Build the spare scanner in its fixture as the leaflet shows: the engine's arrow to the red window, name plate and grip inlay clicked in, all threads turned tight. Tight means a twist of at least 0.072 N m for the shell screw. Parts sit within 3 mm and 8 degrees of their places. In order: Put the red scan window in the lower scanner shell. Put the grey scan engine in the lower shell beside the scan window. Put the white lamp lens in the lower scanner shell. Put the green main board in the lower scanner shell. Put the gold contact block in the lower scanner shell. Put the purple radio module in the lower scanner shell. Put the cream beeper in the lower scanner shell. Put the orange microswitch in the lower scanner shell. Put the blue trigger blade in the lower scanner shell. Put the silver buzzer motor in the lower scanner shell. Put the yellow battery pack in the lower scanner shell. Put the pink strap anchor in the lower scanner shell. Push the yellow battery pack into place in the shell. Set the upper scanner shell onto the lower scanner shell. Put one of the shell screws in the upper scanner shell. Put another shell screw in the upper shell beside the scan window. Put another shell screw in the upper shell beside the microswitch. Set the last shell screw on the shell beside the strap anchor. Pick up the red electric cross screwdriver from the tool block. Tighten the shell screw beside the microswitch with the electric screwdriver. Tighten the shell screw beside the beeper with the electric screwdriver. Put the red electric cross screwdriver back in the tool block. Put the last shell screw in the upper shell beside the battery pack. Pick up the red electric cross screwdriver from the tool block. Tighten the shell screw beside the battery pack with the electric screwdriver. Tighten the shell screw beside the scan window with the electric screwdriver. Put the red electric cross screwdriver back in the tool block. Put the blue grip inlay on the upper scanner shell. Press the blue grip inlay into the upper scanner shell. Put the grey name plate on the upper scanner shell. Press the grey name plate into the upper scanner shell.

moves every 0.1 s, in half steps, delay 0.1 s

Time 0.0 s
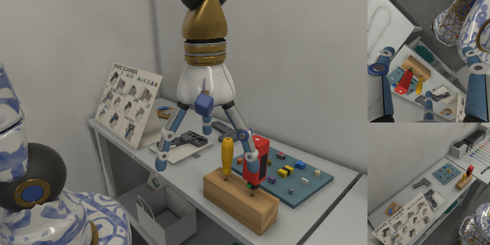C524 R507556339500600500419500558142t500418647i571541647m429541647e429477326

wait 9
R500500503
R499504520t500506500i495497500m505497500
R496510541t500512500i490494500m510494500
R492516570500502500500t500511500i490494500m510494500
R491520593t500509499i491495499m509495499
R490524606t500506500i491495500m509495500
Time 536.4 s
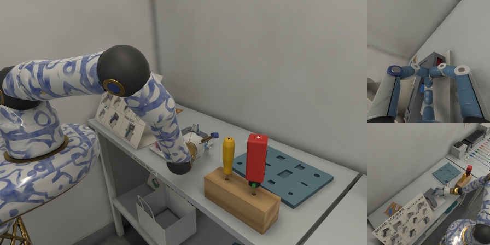C524 R506612456523526594494597475001t500492631i508504632m492504632e470524367

R500486504470500507500
R500488504469500509500
R502490505469500509500
R502490505467498508500
R501490507467498508500
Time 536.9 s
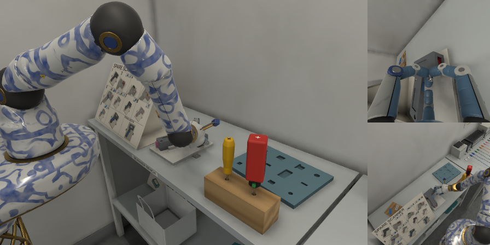C524 R507610457520554582487584448001t500492631i508504632m492504632e467504378

R501490507469500509500
R501492507469500509500
R503494508468500506500
R503496508468500506500
R503496508467500508500
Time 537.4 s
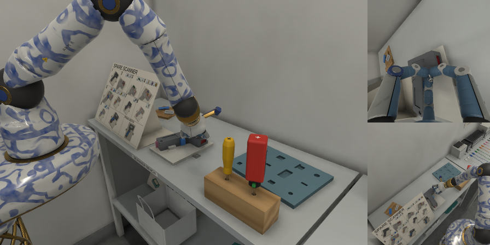C524 R507608458515576563482565426001t500492631i508504632m492504632e462491396

R504498509467500508500
R504500511467500508500
R504500511467498508500
R502500510467498508500
R503502508467500508500
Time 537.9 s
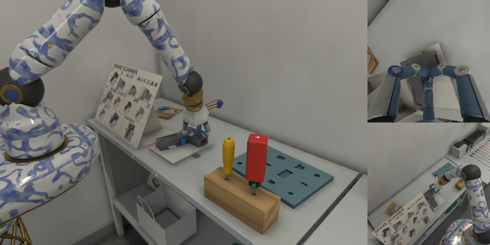C524 R509608459510591541479542412001t500492631i508504632m492504632e457486417

R504504509467500508500
R504504509465500507500
R503506508465500507500
R503506508467500508500
R504506509469500509500
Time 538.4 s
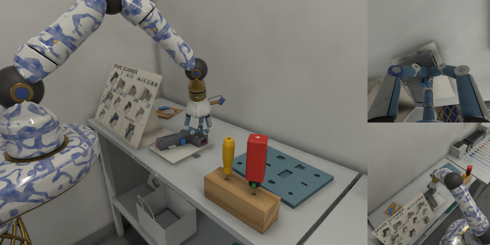C524 R510609461503599512476513404001t500492631i508504632m492504632e450491440

R504504506479500505500
hold
hold
hold
hold
hold
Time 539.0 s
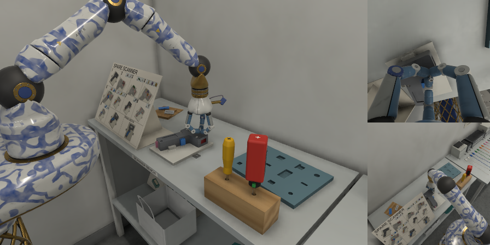C524 R511609461500600500476500403001t500492631i508504632m492504632e448496448

hold
R498506499
R498510499
R500510500
R500508500
hold
Rt500501500
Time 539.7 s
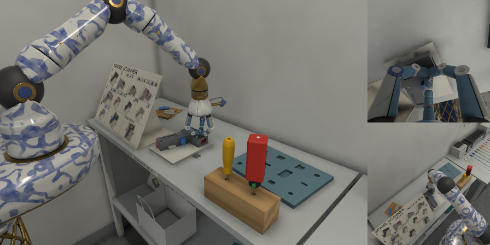C524 R511611461500600500476500403001t500492631i508504632m492504632e449498449

Ri496500498
hold
Ri497500499
Rt500500499i499499500m501500500
Rt500499500i501500500m499500500
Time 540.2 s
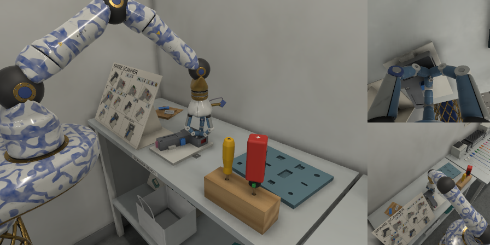C524 R511611461500600500476500403001t500493632i508505632m492504632e449498449

Rt500498500i501500500m499501500
Ri501501499
hold
hold
hold
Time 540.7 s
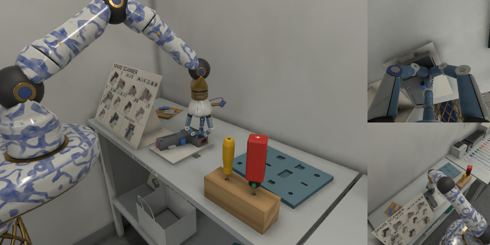C524 R511611461500600500476500403004t500491632i509505632m491505632e449498449

hold
R500500500484498501500
R500500500469498500500
R499498502464500500500
R500498500466500501500
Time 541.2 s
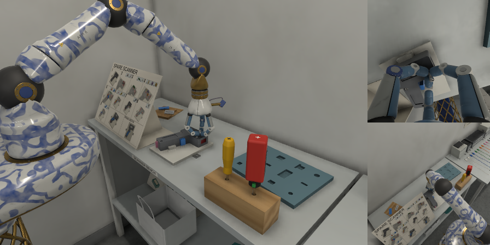C524 R511611461500599486477486404004t500491632i509505631m491505632e446503456

R500498500470500501500
R499500502472500502500t500499500
R499500502475500501500i500500501
R500500500478500500500m499500501
R498500499487500500500t500499501
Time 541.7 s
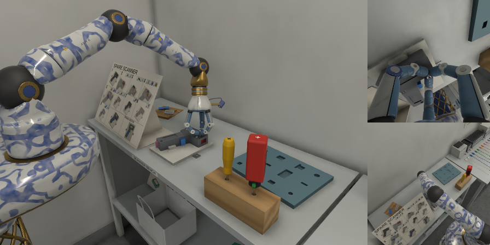C524 R511611461499593463477464410005t500490632i509505631m491505632e444512463

hold
hold
R501502498
hold
hold
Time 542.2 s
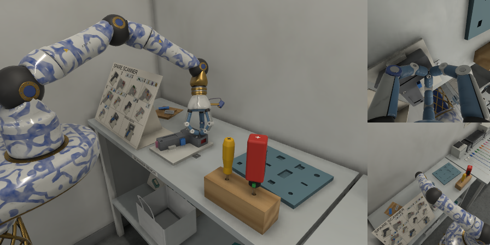C524 R510610461499591458477459412006t500489633i510505632m490505633e443515464

hold
hold
hold
hold
hold
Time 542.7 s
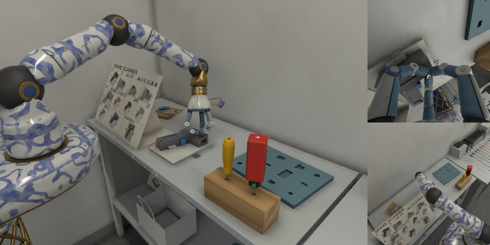C524 R511610461499591458477459412006t500489633i510505632m490505633e444515464

hold
hold
hold
hold
hold
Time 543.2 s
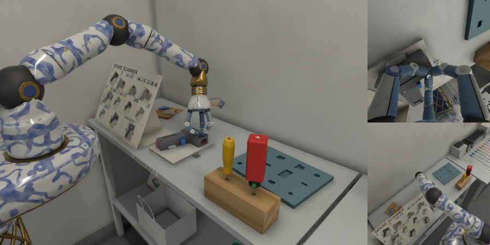C524 R511610461499591458477459412006t500489633i510505632m490505633e444515464

hold
hold
hold
hold
hold
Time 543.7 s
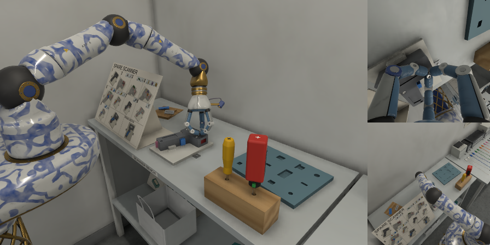C524 R511610461499591458477459412006t500489633i510505632m490505633e444515464

hold
hold
hold
hold
hold
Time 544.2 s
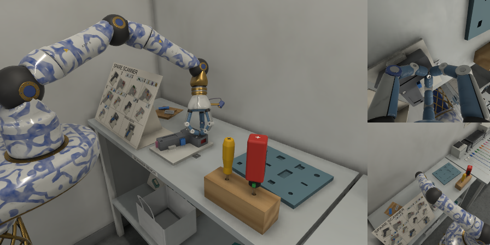C524 R511610461499591458477459412006t500489633i510505632m490505633e444515464

hold
hold
hold
hold
hold
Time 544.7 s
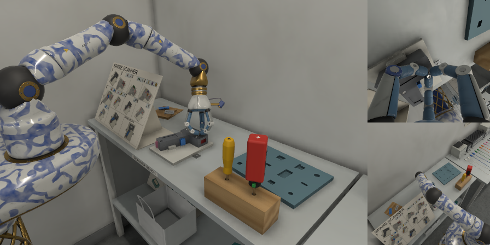C524 R511610461499591458477459412006t500489633i510505632m490505633e444515464

hold
hold
hold
hold
hold
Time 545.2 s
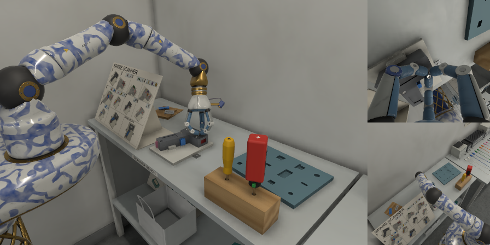C524 R511610461499591458477459412006t500489633i510505632m490505633e444515464

hold
hold
hold
hold
hold
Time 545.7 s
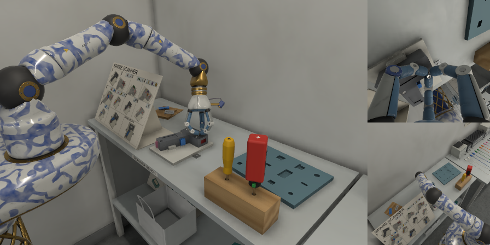C524 R511610461499591458477459412006t500489633i510505632m490505633e444515464

hold
hold
hold
hold
hold
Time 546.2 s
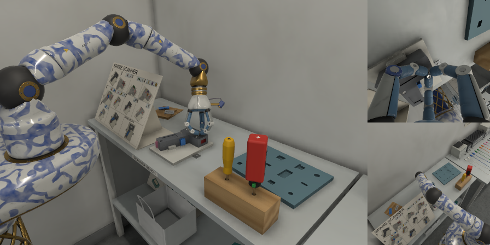C524 R511610461499591458477459412006t500489633i510505632m490505633e444515464

hold
hold
hold
hold
hold
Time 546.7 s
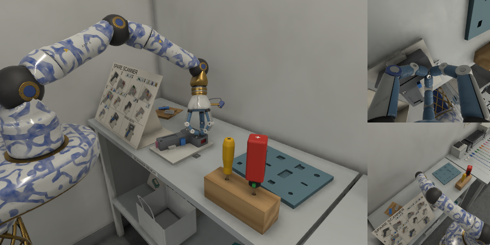C524 R511610461499591458477459412006t500489633i510505632m490505633e444515464

hold
hold
hold
hold
hold
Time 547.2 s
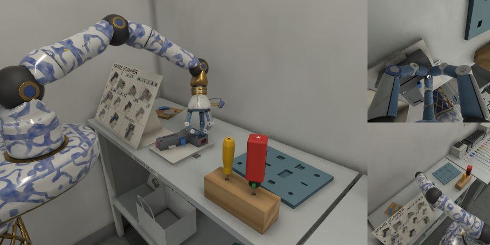C524 R511610461499591458477459412006t500489633i510505632m490505633e444515464

hold
hold
hold
hold
hold
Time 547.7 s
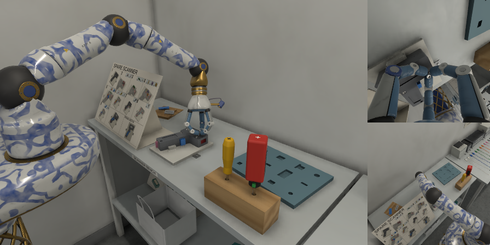C524 R511610461499591458477459412006t500489633i510505632m490505633e444515464

R501498498
R501496498
R501494498
R500492500
R499494502507500499500
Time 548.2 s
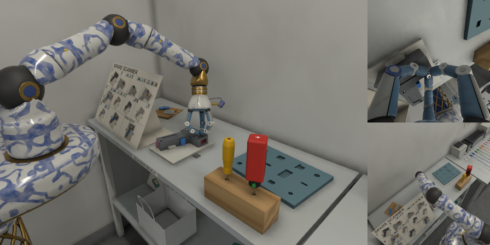C524 R511609460498591458477459412006t500489633i510505632m490505633e443514464

R499496502516500499500
R498496499521500499500
R501498498522500500500
R501498498522500500500
R500498500523500498500
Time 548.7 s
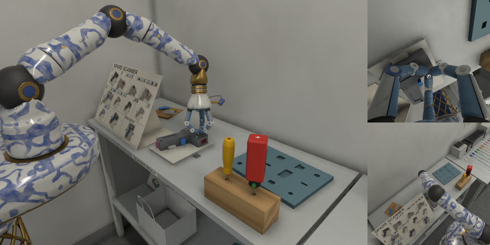C524 R511609461499596473477473407006t500489633i510505632m490505633e444506459

R500498500525500499500
R500498500525500499500
R501498498522500500500
R500498500521500499500
R500500500516500499500
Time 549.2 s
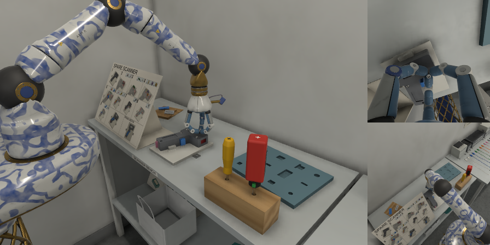C524 R511609461500600492477492403006t500489633i510505632m490505633e446499452

R501500498509500500500
hold
R500498500
hold
hold
hold
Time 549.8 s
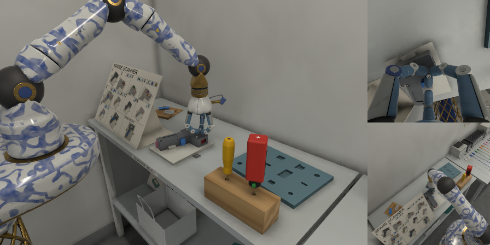C524 R511609461500600499477500403006t500489633i510505632m490505633e448496449

R494500499
R486498497
R471498495
R460496491
R446494487
R434496485
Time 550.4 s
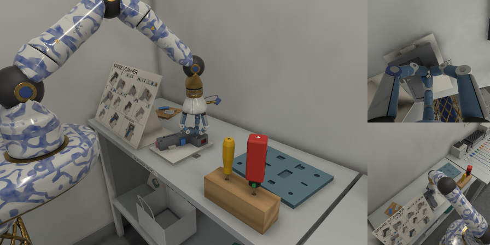C524 R503608460500600500477500403006t500489633i510505632m490505633e443490448

R429498485
R428500484
R428500484
R429502485
R439504488
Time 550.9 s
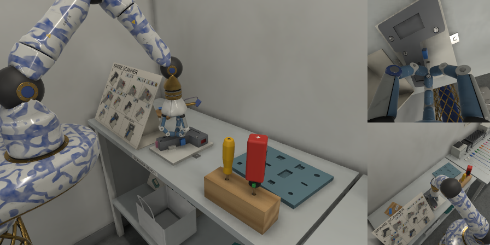C524 R486608456501600500477500403006t500489633i510505632m490505633e435483446

R453504490
R470502494
R482500496
R492500498
hold
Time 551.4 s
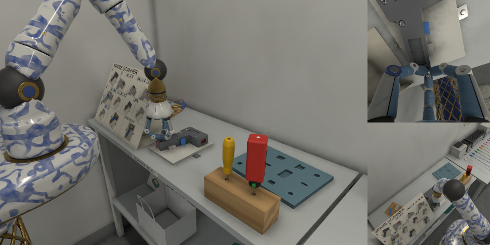C524 R474609454500600500477500403006t500489633i510505632m490505633e430478444

hold
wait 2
R504504497
R504510497
R504510497
R503508499
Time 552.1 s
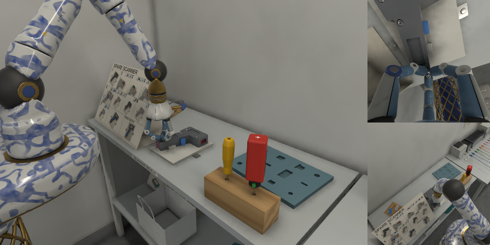C524 R475610453500600500477500403006t500489633i510505632m490505633e432480445

R500504500
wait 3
R500500500
hold
hold
R500502500
R500504500
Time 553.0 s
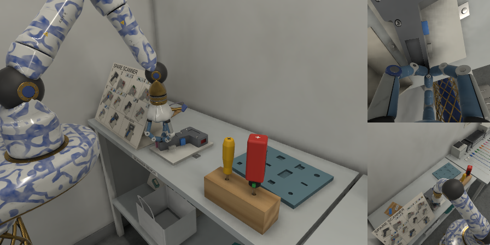C524 R475611453500600500477500403006t500489633i510505632m490505633e432480445

R500506500
R500506500
hold
hold
hold
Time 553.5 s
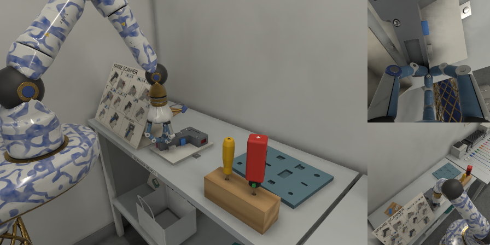C524 R475612453500600500477500403006t500489633i510505632m490505633e433481445

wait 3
R498502499
hold
R497500501
R498500504
R497500505
R496500503
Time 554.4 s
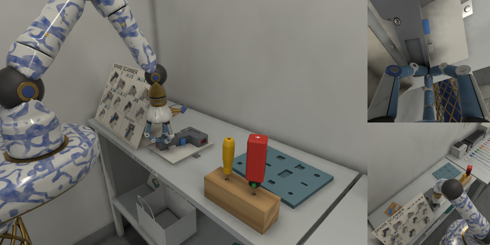C524 R474613454500600500477500403006t500489633i510505632m490505633e433481446

R496498503
R496498503
R496500503
hold
hold
